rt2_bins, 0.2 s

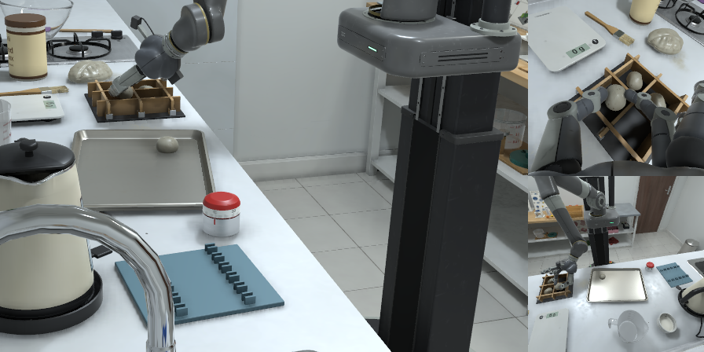R 550 -348 63, 46 -63 -63, -75 -65 10, 28, tips 0 -26 176, 30 125 157, 0 25 178, -30 125 157. Camera 1006 1550 643, -36 -85 -38, -93 38 4

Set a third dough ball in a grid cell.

0 128 128 123 128 128 128 214 128 128 128 128 128 128 128 128 128 128 128 128
